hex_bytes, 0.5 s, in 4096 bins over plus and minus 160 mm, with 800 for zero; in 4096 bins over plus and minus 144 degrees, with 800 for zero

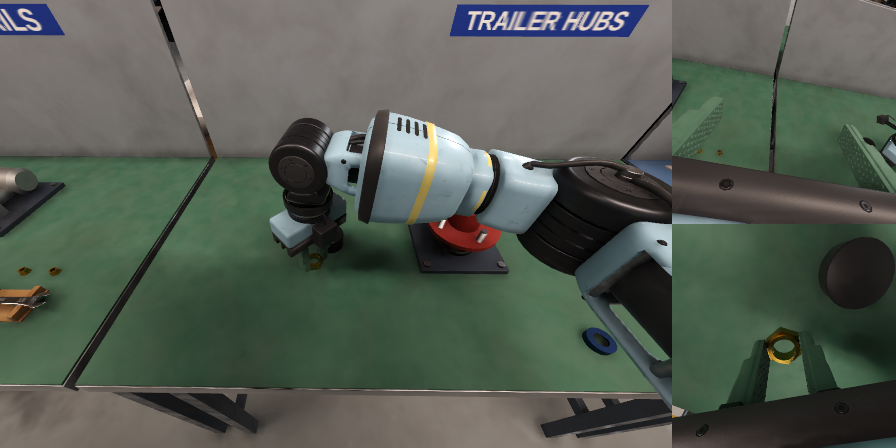R -40 374 284, -1 100 2, 74 0 68, 29. L -441 39 132, 11 38 92, 99 -2 -11, 110. Base. Camera 428, 0 71 70, 100 0 0

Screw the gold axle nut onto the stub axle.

525C7C5D87FE7FE84CFFF800800800800800800000800800800
